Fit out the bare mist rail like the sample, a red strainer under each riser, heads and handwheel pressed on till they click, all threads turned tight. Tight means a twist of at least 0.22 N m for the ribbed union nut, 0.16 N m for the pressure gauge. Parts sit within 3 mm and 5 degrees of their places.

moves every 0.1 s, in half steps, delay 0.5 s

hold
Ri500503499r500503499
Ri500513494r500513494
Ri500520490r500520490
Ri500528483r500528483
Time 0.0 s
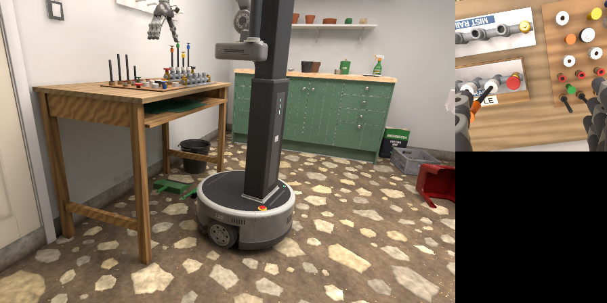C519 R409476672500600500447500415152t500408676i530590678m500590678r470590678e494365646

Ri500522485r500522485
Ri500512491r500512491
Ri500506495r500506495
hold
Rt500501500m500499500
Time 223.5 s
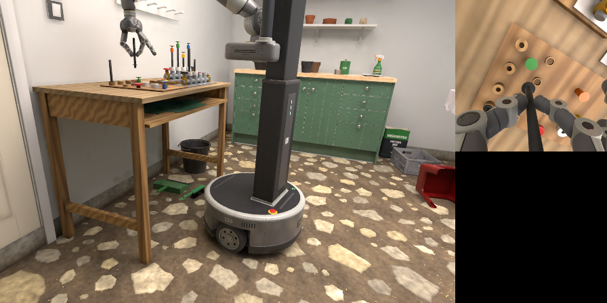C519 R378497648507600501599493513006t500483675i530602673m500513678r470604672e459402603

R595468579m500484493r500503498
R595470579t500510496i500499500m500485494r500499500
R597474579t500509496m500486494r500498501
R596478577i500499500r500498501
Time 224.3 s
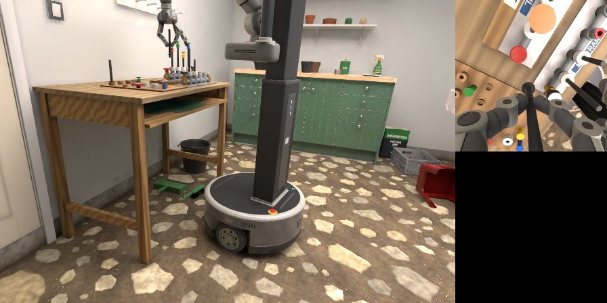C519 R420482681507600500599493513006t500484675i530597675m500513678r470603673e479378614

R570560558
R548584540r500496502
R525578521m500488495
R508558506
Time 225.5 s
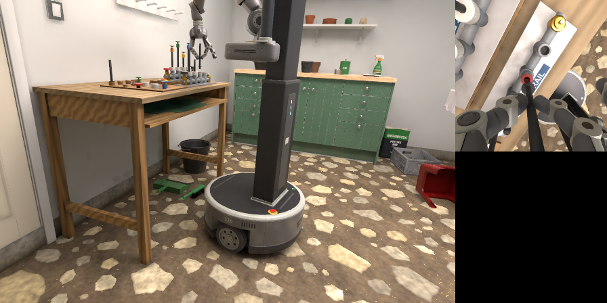C519 R456499710508600500599492514006t500484675i530595676m500513678r470595676e479378631

R499520501i500505497m500495498r500506497
R501516501i500504498m500495498r500505497
R500518500t500502499i500504498
R500518500i500503498m500496498r500503498
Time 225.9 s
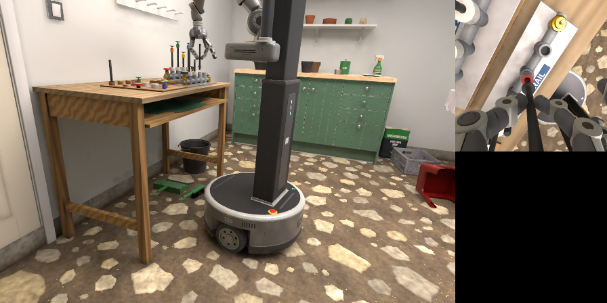C519 R456501710508600500599492514007t500483676i530599674m500513678r470599674e477380632

R500516500i500503498
Rt500503499
Rt500504498i500500501m500494498r500499500
Rt500505498i500496502m500492497r500496502
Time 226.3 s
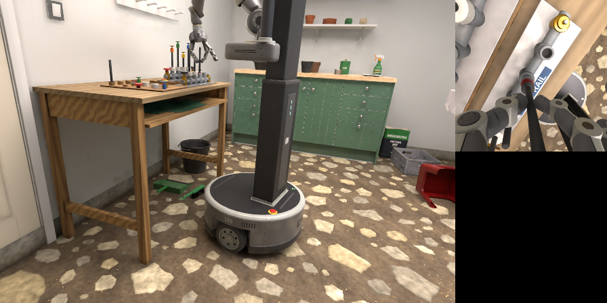C519 R455506711509600500599491514007t500483676i530606671m500514678r470606671e474382633

Ri500493504r500493504
Rt500504499i500497502m500494498r500495503
Rt500501500i500503499m500498500r500501500
Rt500499500i500505497m500501500r500504497
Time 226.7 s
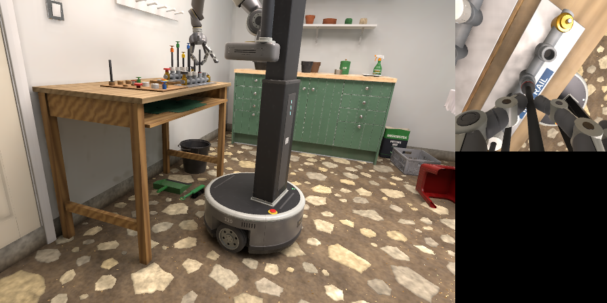C519 R455508711509600500599491514007t500483676i530609669m500514678r470608669e474383634

R500500500500498500500t500498500m500502500
R500498497t500496500m500504500
R503486489t500495500m500504500
R504468477500498500500t500488500i500508495m500513500r500508495
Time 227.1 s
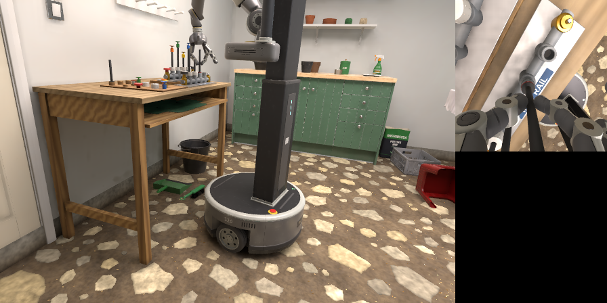C519 R455508711509600500599491514007t500483675i530606671m500514678r470603672e474383634

R502442455496492498500t500483500i500512492m500518500r500510494
R500422438490482498500i500511491r500510494
R490414427485472498500i500506494r500509494
R479416424479462495500i500505496r500508494
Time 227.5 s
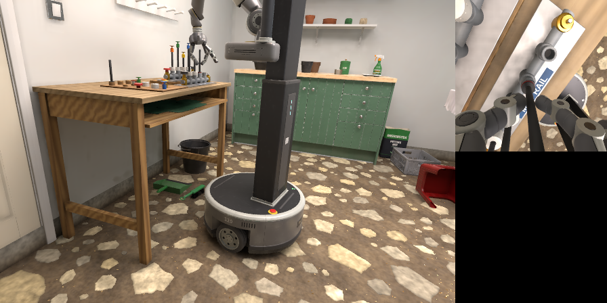C519 R456507710509600500599491514014t500480676i530609669m500517678r470606669e475382633

R455428422475454491500i500507494r500506495e519490491
R431446420474452486500
R411476422474450483500
R401504425474448483500
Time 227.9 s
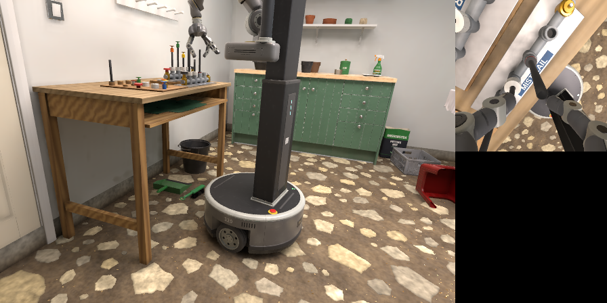C519 R455491697510599495596492528046t500464676i530618663m500534678r470618662e488372626

R399526430477450484500
R401540428479454484500
R405550427482462484500
R409556429486468485500
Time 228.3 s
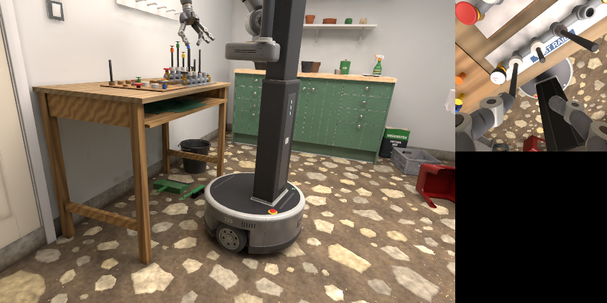C519 R442479680522596483579492561049t500463676i530624658m500535678r470624657e486373624

R416560427492480491500
R424562423
R430564418
R434566417500500503500
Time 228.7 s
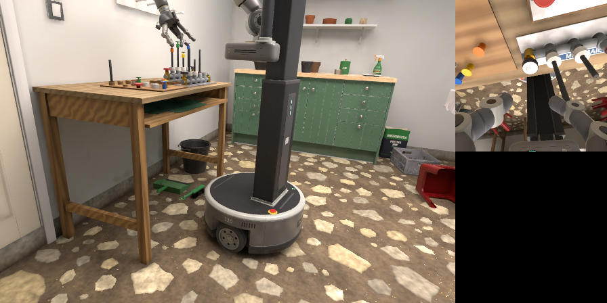C519 R420487664541589480552495585049t500463676i530624658m500535678r470624657e467389624

R442570414
R450574413
R462578415e475562461
R476580424
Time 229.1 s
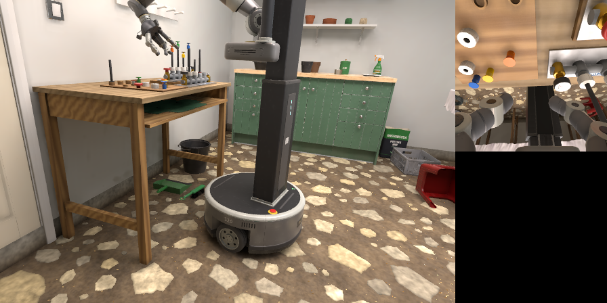C519 R403500647547586481544495590049t500463676i530624658m500535678r470624657e454405621

R489568447
R498552474
R499528493
hold
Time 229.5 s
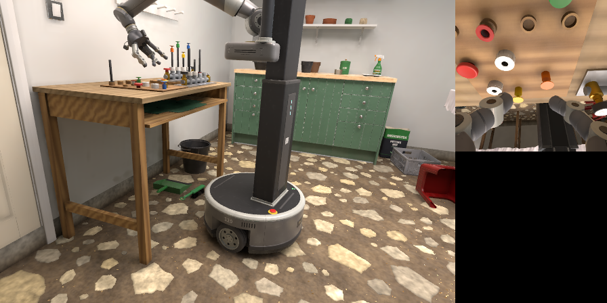C519 R392516628547586482543495590049t500463676i530624658m500535678r470624657e447419614

hold
hold
R500516500
R501532499
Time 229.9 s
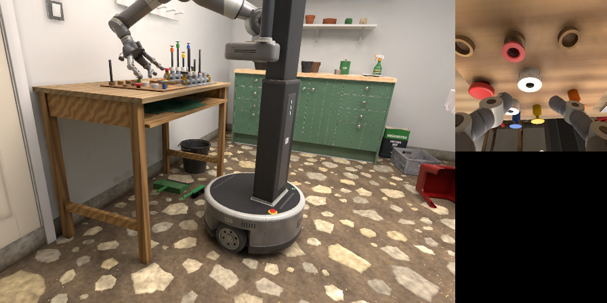C519 R391528621547586482544495590049t500463676i530624658m500535678r470624657e445426611

R500536500
R501528501
R501516501
hold
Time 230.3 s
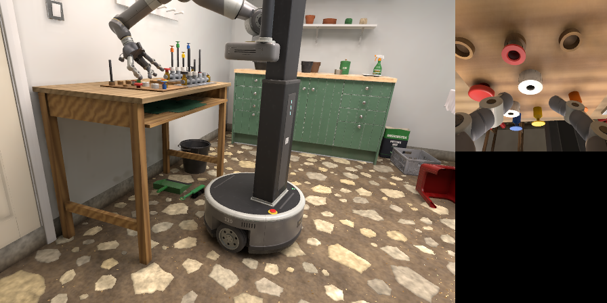C519 R391529621546587481544496590049t500463676i530624658m500535678r470624657e445427611

hold
hold
Rt500505500m500495500
hold
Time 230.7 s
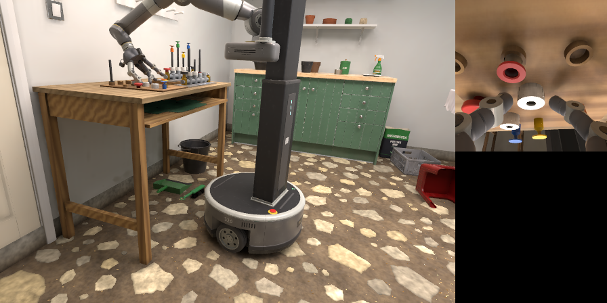C519 R391535621547587481544496590049t500463676i530624658m500535678r470624657e444430611

Rm500495500
Rt500505500m500495500
R500500500t500505500m500495500
Rt500501500m500499500
Rt500505499i500499500m500492498r500498501
Rt500511496i500496503m500481493r500494505
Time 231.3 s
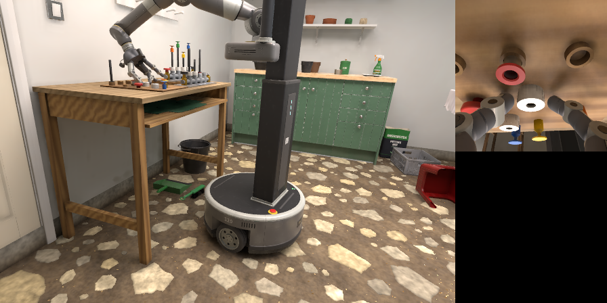C519 R391535621546587481544496590041t500466676i530624658m500531678r470624657e444430611

Rt500519494i500493506m500471489r500493506
Rt500518494i500493506r500492506
R501488501t500519494i500494504r500492506
R501466504i500495504r500492506
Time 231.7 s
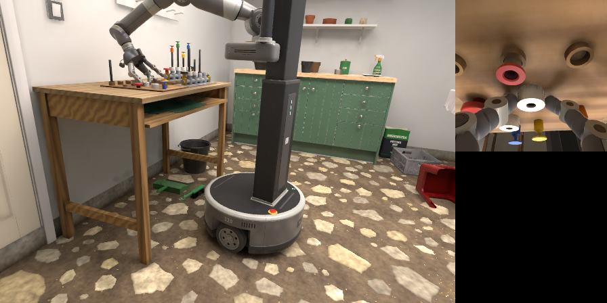C519 R391535621546587481544496590036t500469676i530624658m500528678r470624657e444430611

R505438520i500495503r500492505
R515416546t500518494i500494504m500474490r500492505
R527412570m500475491r500492505
R535420585t500517494i500495503r500492505
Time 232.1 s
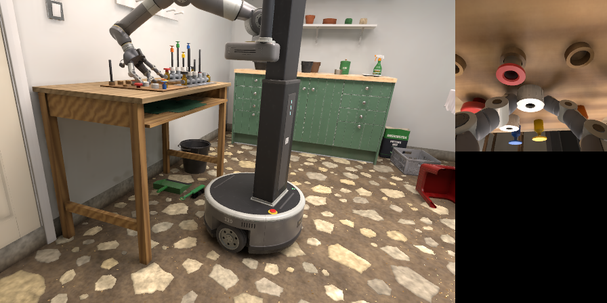C519 R391535621546587481544496590031t500471675i530614666m500525677r470616664e444429611

R545428592r500492504
R550434595500502497500
R554438597500508497500i500498501m500476491r500496502
R557442597499514499500i500498501r500497501
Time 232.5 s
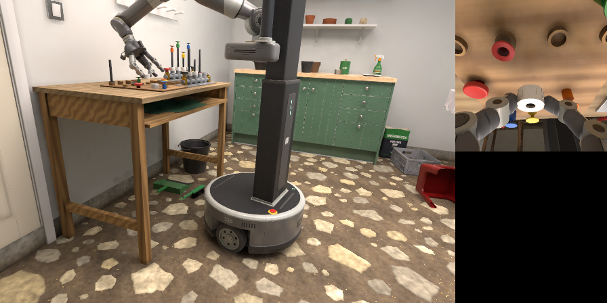C519 R393520628546587482544496590031t500471675i530607671m500525677r470606670e448417614

R560444597499520499500i500498501
R564444596501522499500i500498501e528464539
R567446596501524499500e530466538
R569448592500524497500
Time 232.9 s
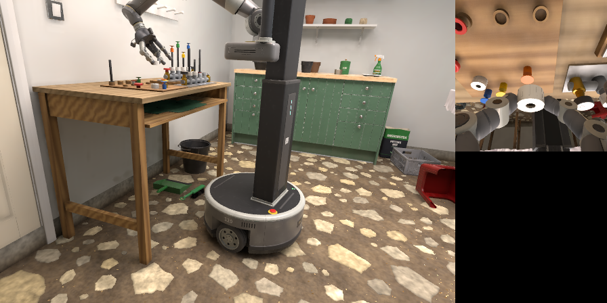C519 R403505648546587480546496589031t500471675i530603673m500525677r470597675e454405623

R570450593499526499500i500498501
R571452592500526500500
R577454589501524499500
R580458589500522497500
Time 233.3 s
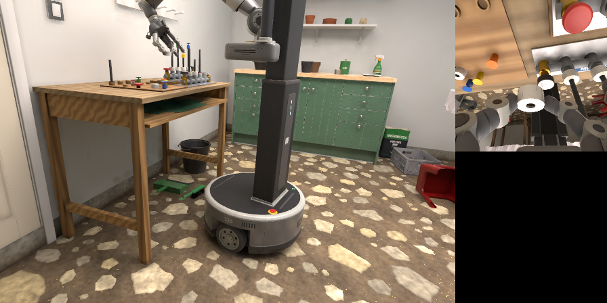C519 R417492669542587473559496581031t500471675i530601674m500525677r470595676e461395632

R582468585499518499500
R585480583500514500500
R573502561501510499500
R544526533
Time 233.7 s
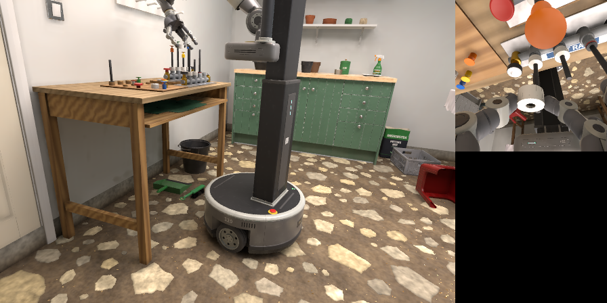C519 R433481690536587465574497567031t500471675i530599675m500525677r470595676e469389642

R517530512
R503516503
R501504499500500500500
R501500499
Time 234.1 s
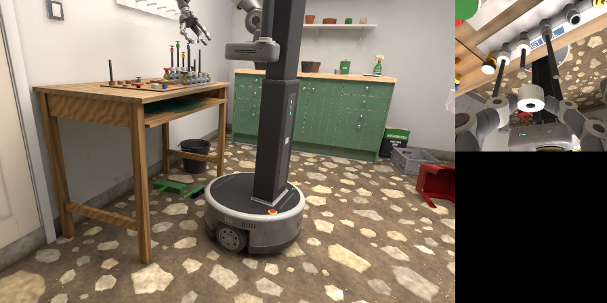C519 R451475708531587461582497557031t500471675i530599675m500525677r470595676e474387652

hold
R500508500
R500524500501500501500
R501534499500500503500
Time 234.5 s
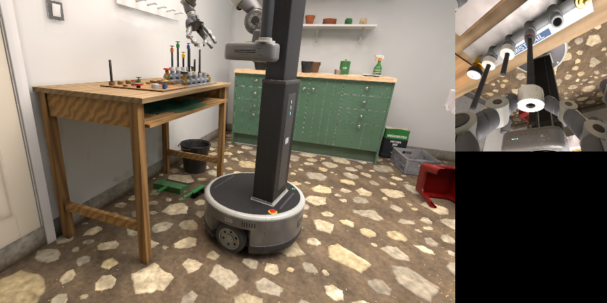C519 R455480711531587461583496556031t500471675i530599675m500525677r470595676e473388653

R500530500
R500524500e487510495
R500518500
R499520499
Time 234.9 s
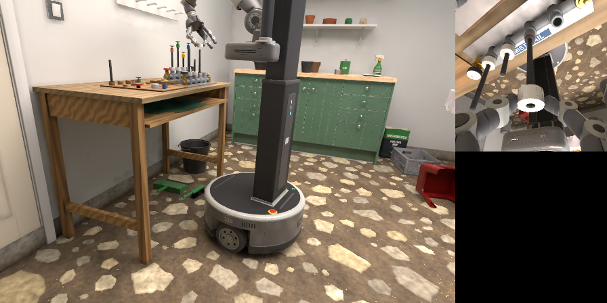C519 R455481711531587461583496556031t500471675i530599675m500525677r470595676e473389654

R500524500
R500540500
R500560500
R500576500
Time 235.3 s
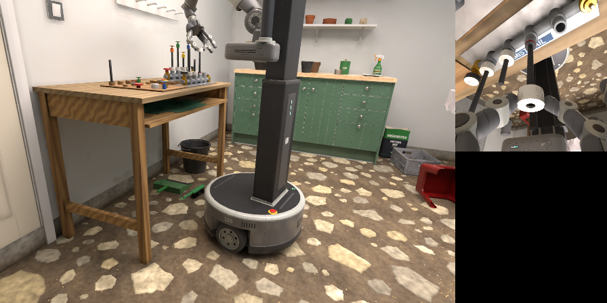C519 R455488711530587460583497556031t500471675i530599675m500525677r470595676e470391654

R500584500
R500578500
R501558501
R501538501
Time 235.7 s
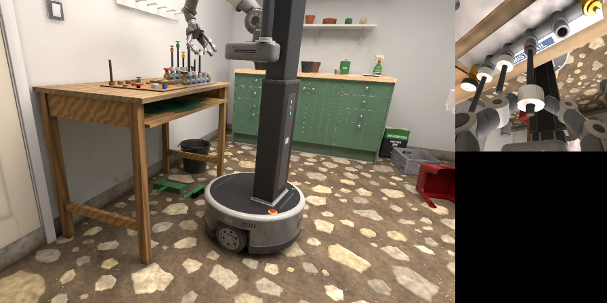C519 R455495711530587460583497556031t500471675i530599675m500525677r470595676e467395655

R501524499
R499518499
R499516499
R500516500
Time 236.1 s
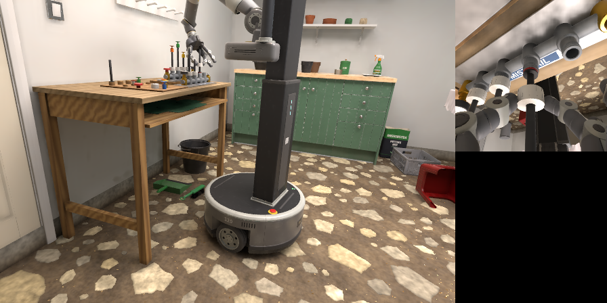C519 R455513711530586460583497556031t500471675i530599675m500525677r470595676e462403658

R501516501
R500512500
hold
R501504499
